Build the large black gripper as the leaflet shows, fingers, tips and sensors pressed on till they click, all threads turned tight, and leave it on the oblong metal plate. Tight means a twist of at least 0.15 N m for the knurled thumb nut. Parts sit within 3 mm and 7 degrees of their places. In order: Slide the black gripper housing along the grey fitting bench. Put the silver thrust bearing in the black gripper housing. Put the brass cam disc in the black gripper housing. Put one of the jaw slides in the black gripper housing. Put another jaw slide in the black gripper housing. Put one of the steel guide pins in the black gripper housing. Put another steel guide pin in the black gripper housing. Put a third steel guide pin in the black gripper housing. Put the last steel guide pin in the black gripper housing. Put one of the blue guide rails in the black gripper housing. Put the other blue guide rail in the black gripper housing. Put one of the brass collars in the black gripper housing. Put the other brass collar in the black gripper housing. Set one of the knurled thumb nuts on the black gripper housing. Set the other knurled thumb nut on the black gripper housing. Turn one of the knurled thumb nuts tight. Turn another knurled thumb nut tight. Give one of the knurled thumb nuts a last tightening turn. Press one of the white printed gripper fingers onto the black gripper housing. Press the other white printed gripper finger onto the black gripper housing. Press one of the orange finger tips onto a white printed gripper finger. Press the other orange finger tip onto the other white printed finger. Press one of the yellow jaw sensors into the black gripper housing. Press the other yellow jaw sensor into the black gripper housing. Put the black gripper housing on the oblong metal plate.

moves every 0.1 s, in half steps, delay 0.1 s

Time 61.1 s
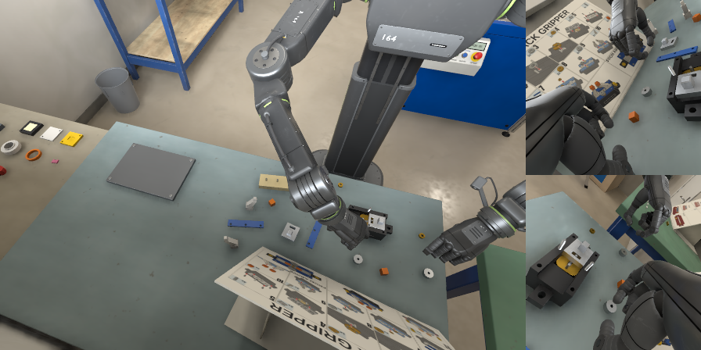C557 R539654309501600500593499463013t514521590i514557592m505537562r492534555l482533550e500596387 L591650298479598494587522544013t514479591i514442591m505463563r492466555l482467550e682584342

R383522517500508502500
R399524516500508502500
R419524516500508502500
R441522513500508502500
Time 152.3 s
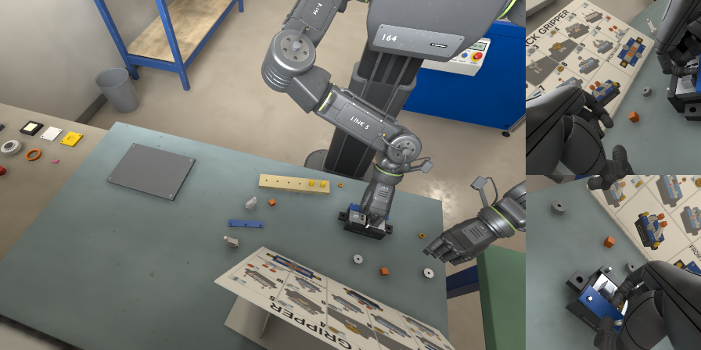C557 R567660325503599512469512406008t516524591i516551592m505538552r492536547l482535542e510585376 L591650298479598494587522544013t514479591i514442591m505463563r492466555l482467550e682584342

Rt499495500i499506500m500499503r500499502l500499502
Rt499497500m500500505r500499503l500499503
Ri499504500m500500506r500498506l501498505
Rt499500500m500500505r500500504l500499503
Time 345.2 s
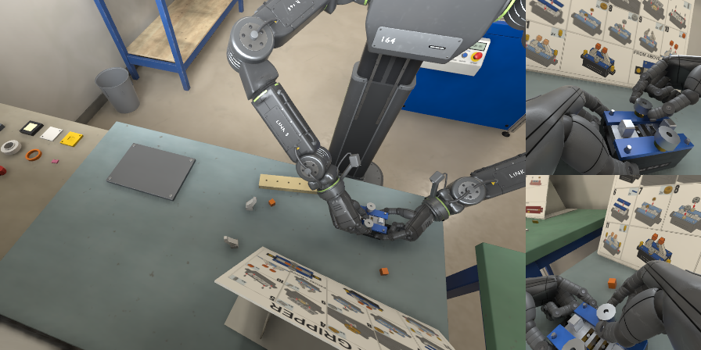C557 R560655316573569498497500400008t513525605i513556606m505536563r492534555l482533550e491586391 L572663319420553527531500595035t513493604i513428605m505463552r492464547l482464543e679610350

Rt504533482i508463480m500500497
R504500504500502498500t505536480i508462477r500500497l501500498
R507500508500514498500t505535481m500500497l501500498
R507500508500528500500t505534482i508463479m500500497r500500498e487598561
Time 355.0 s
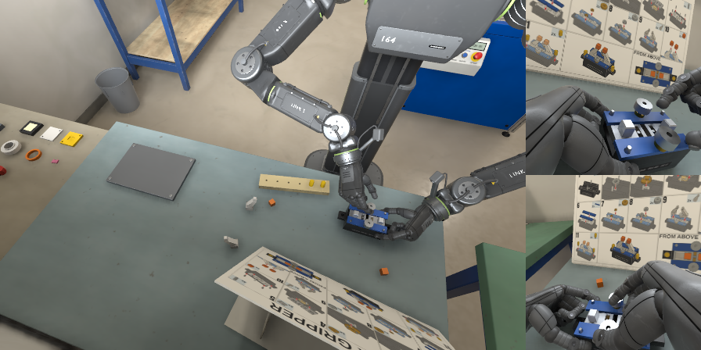C557 R564649327567568470459500409020t512516604i513561606m506536562r492534555l482534549e490616415 L572663319419553527531500595035t513493604i513428605m505463552r492464547l482464543e679610350

hold
hold
hold
R500508502
R500516502
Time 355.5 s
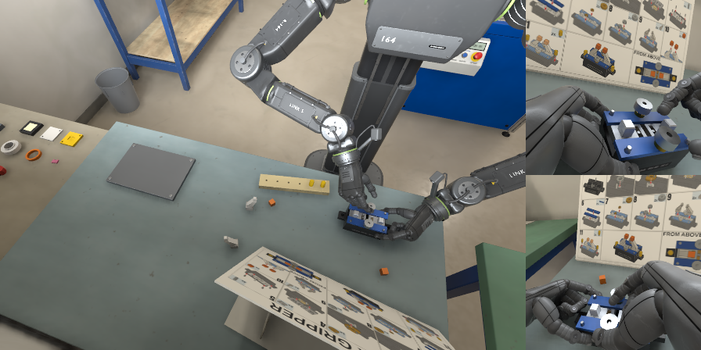C557 R564650328567568471461500408019t512517604i513561606m506536562r492534555l482533550e490616415 L572663319419553527531500595035t513493604i513428605m505463552r492464547l482464543e679610350

R500522502500498500500
R500522502t500503500i500498500
R502518502t501506499i501493499
R502512502t500502500i500498500
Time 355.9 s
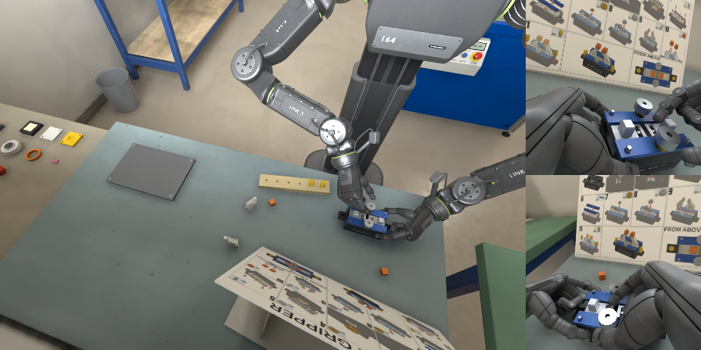C557 R564653328567568472461500408017t512518604i513560606m506536562r492534555l482533550e491617415 L572663319419553527531500595035t513493604i513428605m505463552r492464547l482464543e679610350

hold
hold
hold
Rt500504500i500494500
hold
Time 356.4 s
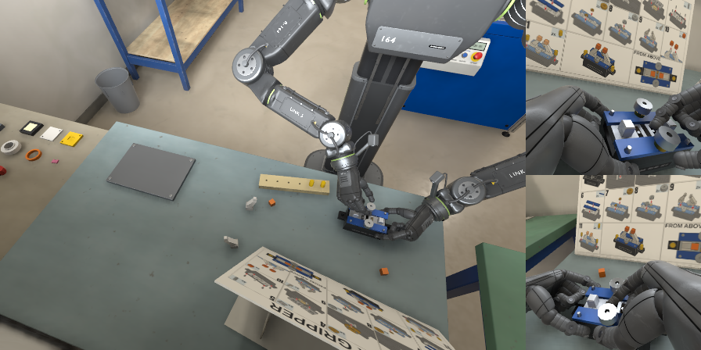C557 R564655328567568472461500408015t513519604i513559606m506536562r492534555l482533550e491618415 L572663319419553527531500595035t513493604i513428605m505463552r492464547l482464543e679610350

Rt500504500i500494500
Rt500504500i500499499
R500500504t500504500
Rt500504500
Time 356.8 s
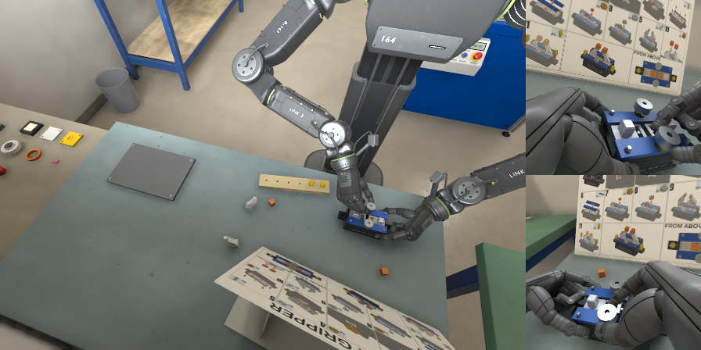C557 R564655328567568472461500408009t513524605i512556606m506536562r492534555l482533550e491618415 L572663319419553527531500595035t513493604i513428605m505463552r492464547l482464543e679610350

Rt501506498i502488497
Rt502520492i505473490m500500498r500500498l500500498
R500498502t504533483i508462480m500500497l501500498
Rt504536480i508462477r500500497
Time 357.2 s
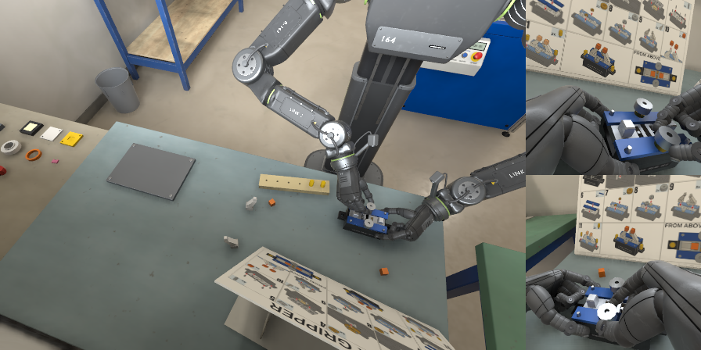C557 R564655328567568472461500408006t513526604i513554605m506536560r492534554l482533548e491618416 L572663319419553527531500595036t513494604i513428605m505463552r492464547l482464543e679610350

R502498504500508500500m500500497l501500498e504504498
R502498506500522500500i508463478r499500498
R503498508500536500500t504533482i507464479m500500497r499500498l500500498
R503498508500544500500t505531484i507465481r500500498l500500498
R505498508498548500500t504528486i506467483m500500497r500500498
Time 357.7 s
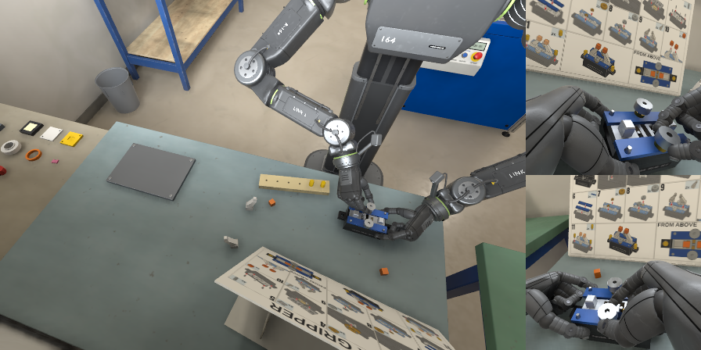C557 R564655328563568464450501414005t512528604i513555605m506537557r491534551l482533546e495623417 L572663319419553527531500595036t513493604i513428605m505463552r492464547l482464543e679610350

R502498506498548500500t505526488i505468485r500500498l500500498
R502500506498550500500t505524489i505470486m500500498r500500498e556546496
R502500506500550500500t506522490i504472487m500501498r500501498l500501498
R504498506500550500500t506519492i503474489
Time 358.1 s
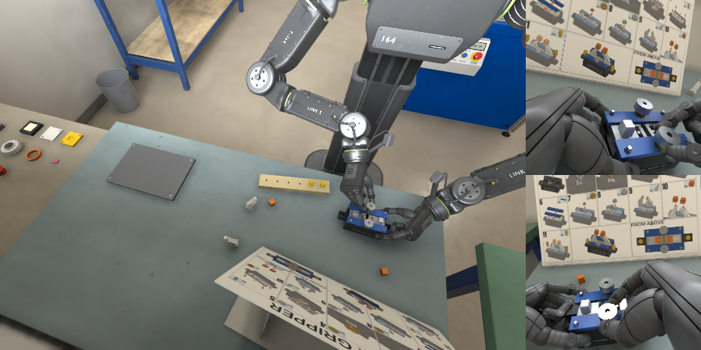C557 R565655328551568448428500431005t510528603i514555606m506537554r492534549l482533544e504631417 L572663319419553527531500595036t513493604i513428605m505463552r492464547l482464543e679610350

R506496506498548500500t506518493i503476490e593560511
R504498506498540500500t507519493i503475489r500501499l500501499e598562526
R502500506500526502500t508521492i503472487
R500500506500514502500t508523491
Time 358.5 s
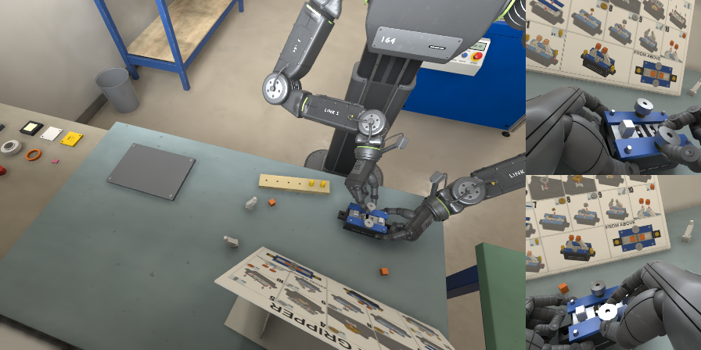C557 R565654328537568436413501451006t510527603i512555606m506538553r492535547l482534543e517640420 L572663319420553527531500595036t513494604i513428605m505463552r492464547l482464543e679610350

R498500504t508524490r499501499
hold
hold
Rt504512496i502485495
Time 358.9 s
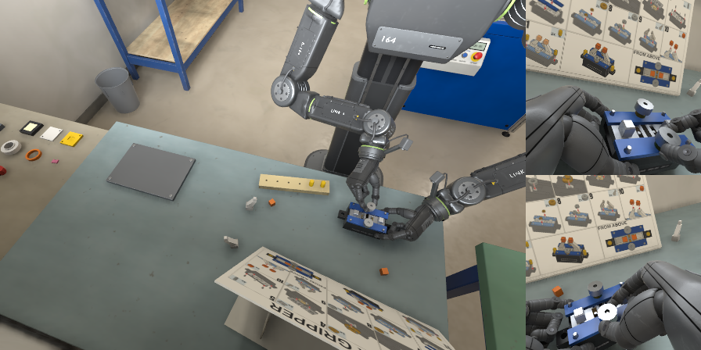C557 R565655328534568435411500454006t511527603i512554606m506537553r491536547l482535542e519640420 L572663319420553527531500595036t513494604i513428606m505463552r492464547l482464543e679610350

Rt499500500i500500501r501500500
Rt500499500i500501500
Rt500499500i500501500
Rt501498500i500501499
Rt500498500i500502500
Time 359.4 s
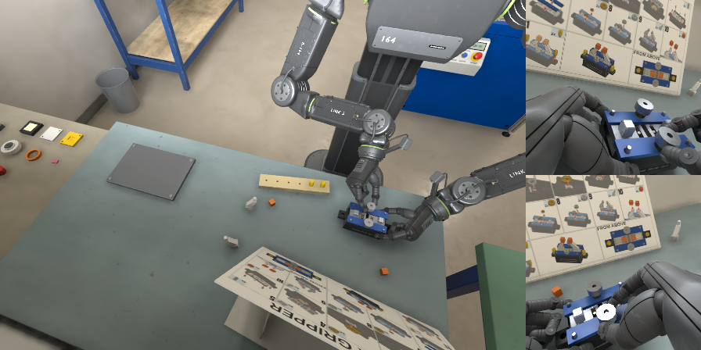C557 R565655328534568435411500454010t510525604i512557606m506537553r492536547l482535542e519640420 L572663319420553527531500595036t513494604i513428605m505463552r492464547l482464543e679610350

Rt501495500i500504499m500499504r500498502l500498502
Ri500503500m500499506r500498505l500498504
Rt501497501i500501500m499499507r499499504
Rt501499501m499500505r499500506l501500505
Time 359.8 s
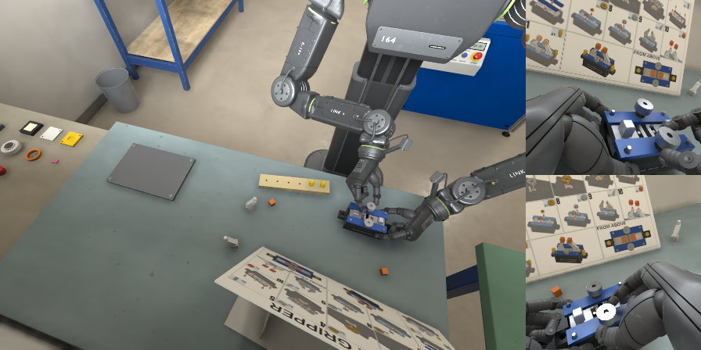C557 R565655328534568435411500454016t511520604i512560606m506536558r492534551l482533546e519640420 L572663319420553527531500595036t513494604i513428606m505463552r492464547l482464543e679610350

Rm500500502
Rt501500500i500499499m500500502 Lt503485499i500514499
Rr500500502l500500502
hold
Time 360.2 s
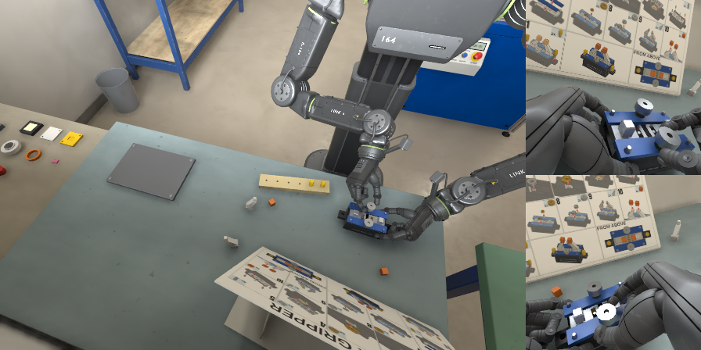C557 R565655328534568435411500454015t512520604i513559605m505536561r491534555l482533549e519640420 L572663319420553527531500595036t513494604i513428605m505463552r492464547l482464543e679610350

Rm500501501
hold
R500498502500498500500 L500498502500498500500
R498498500500486500500e493502515
R498500500500472500500e480498524
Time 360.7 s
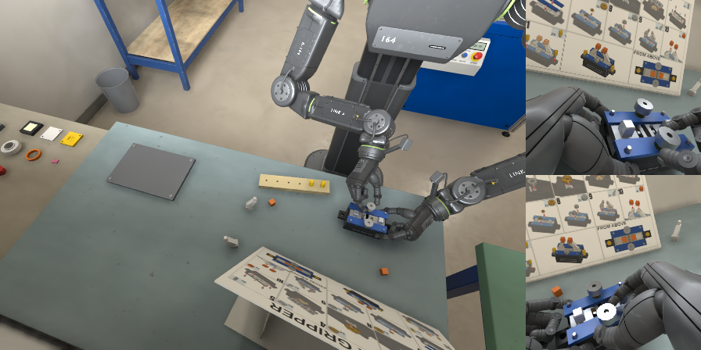C557 R565655328535568436412500452016t512520604i513559605m505537562r491534556l482533550e518640421 L572663319419553526531500595036t513494604i513428605m505463552r492464547l482464543e679610350

R496500500500462500500
R494498500500458500500
R494498498500456500500
R496498498500456498500
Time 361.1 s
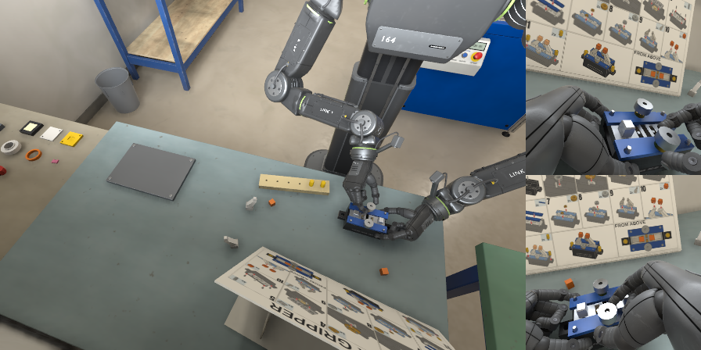C557 R565655328548569446426500433016t512520604i513559605m505537562r491534556l482533550e511638423 L572663319419553526531500595036t513494604i513428605m505463552r492464547l482464543e679610350

R496498498500454498500
R496498498500454498500
R496498498500456500500
R496498498500456500500
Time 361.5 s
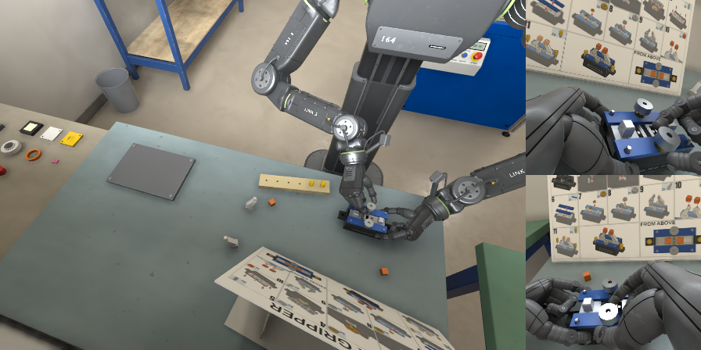C557 R565655328561569460445500416016t512520604i513559605m505537562r491534556l482533550e502631422 L572663319419553526531500595036t513494604i513428605m505463552r492464547l482464543e679610350

R496498498500456500500
R496498498500456498500e447436470
R496498498500456498500
R496498498500458498500
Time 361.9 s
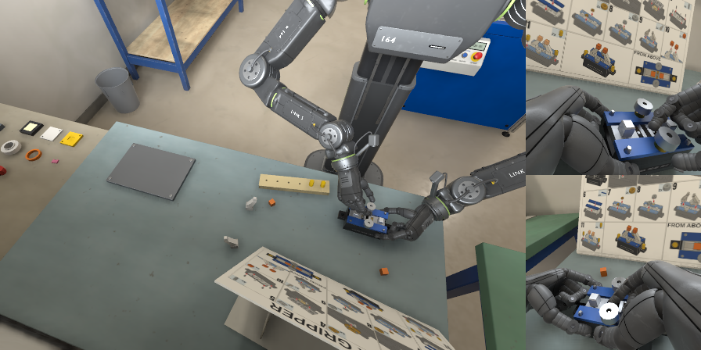C557 R565655328569568477469500405016t512520604i513559605m505537562r491534556l482533550e493622418 L572663319419553526531500595036t513494604i513428605m505463552r492464547l482464543e679610351

R494498498500470500500
hold
hold
R500498502t500502500i500498500
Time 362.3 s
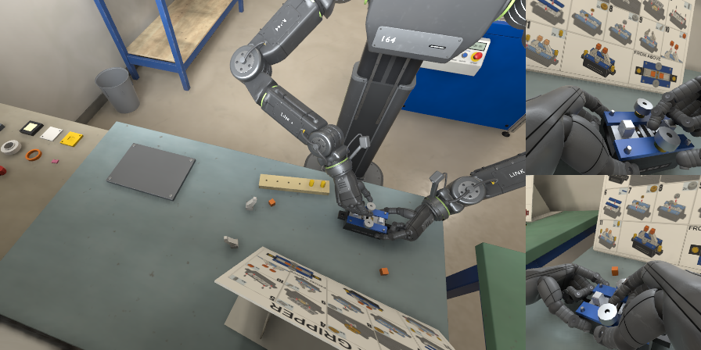C557 R564655328572568486481500402016t512520604i513559605m505537562r491534556l482533550e490615415 L572663319419553526531500595036t513494604i513428605m505463552r492464547l482464543e679610351

Rt500504500i500496500
Rt500504500
Rt500504500i500496500
Rt500504500i500496500
